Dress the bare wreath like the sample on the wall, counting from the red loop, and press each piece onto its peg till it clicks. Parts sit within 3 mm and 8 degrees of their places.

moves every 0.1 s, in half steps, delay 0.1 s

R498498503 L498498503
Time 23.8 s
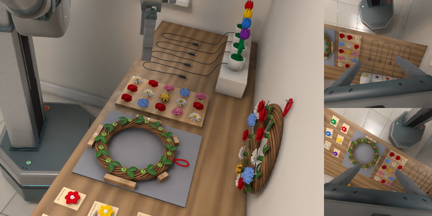C541 R509607436500600500491500600128e438548389 L527606535500600500491500600128e501551615

R504500501500506493500 L487498508
R517502497500514480500 L469498515
R529504494500522470500 L448498524
R539506491499526464500 L429498532
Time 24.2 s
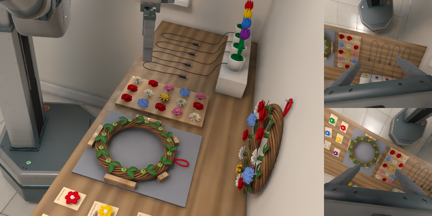C541 R511608436508600500497500600128e436550387 L524606536500600500491500600128e501550617

R545508489499528464500 L420498538
R549508487497528463500 L420498538
R552510486494528464500 L432498535e482488539
R551508485493528462500 L446498527e484488528
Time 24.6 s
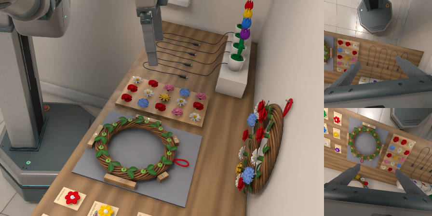C541 R518609434525597497512500599128e434553385 L513606541500600500491500600128e498549624

R549508484493528462500 L463498517
R549506484493526462500 L479500512
R547506483490526463500
R547506483489528465500
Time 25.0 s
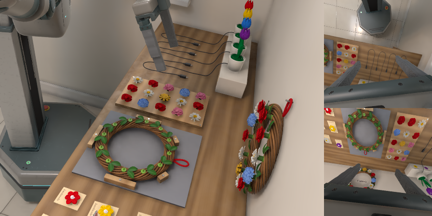C541 R527611431543589487527500596128e433555384 L507606544500600500491500600128e496547628

R547506483486528465500
R546504481486528465500 L496498502
R546504481485526467500
R546502481483526465500
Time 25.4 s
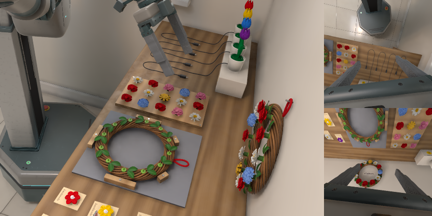C541 R536613427558576471545501590128e437551387 L507606544500600500491500600128e496547628

R543502482482526467500
R539500484482528467500
R531498485481528469500
R524496488478528469500
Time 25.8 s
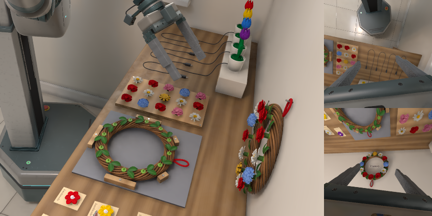C541 R542613424564563456557501582128e444546391 L507606544500600500491500600128e496547628

R516496492481520476500
R507496498489512485500
hold
hold
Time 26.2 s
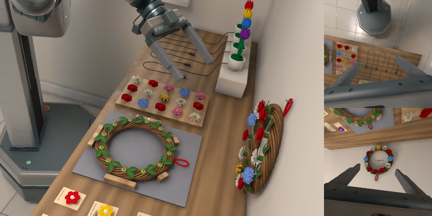C541 R545613422565550443565500576128e456541399 L507606544500600500491500600128e496547628

hold
hold
hold
hold
R498496503 L498498503
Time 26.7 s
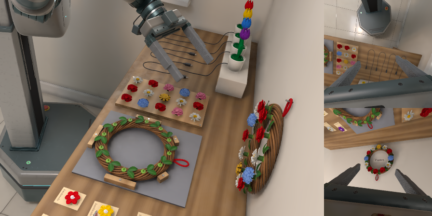C541 R545613422565550443566500575128e456541399 L507606544500600500491500600128e496547628

R495494504
hold
hold
L496498502
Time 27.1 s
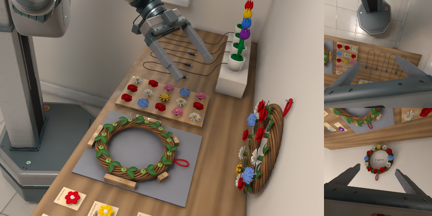C541 R544613422565550443566500575128e456541399 L507606544500600500491500600128e496547628

hold
R499498502
R496502505500500503460 L498498503
R491520516509500512460
R482542531519502521460 L498498503
R476566547527502527462
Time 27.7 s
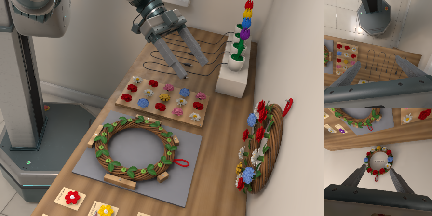C541 R544615424563554444566500575088e456541400 L507606544500600500491500600128e496547628

R469582559531502532500
R467590565532502534500
R465592568532502534500
R464592570532504534500e546524509
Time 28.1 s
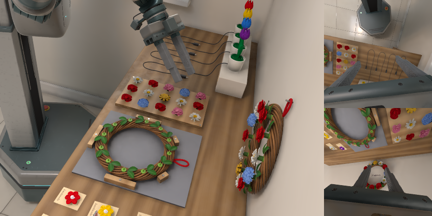C541 R539628433551573454567499574050e460541401 L507606544500600500491500600128e496547628

R464594570532504534500
R464594570532502534500
R464592570532502534500
R464594566532502534500
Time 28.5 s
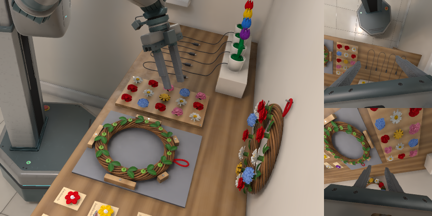C541 R534644444535588468569499573050e468545402 L507606544500600500491500600128e496547628

R467596558532502534500
R473594547532502534500
R477588535532502534500
R481572526532502534500
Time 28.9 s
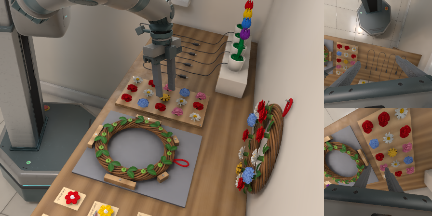C541 R529660453516597484570500572050e475552403 L507606544500600500491500600128e496547628

R484552518530502530500
R490528510522502521500
hold
R498502503
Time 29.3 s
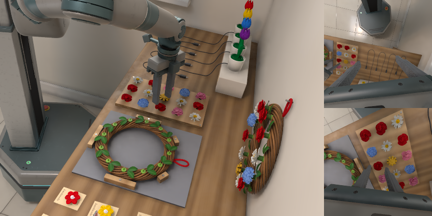C541 R527669455501600499571500571050e477561399 L507606544500600500491500600128e496547628

hold
hold
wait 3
R496498499
hold
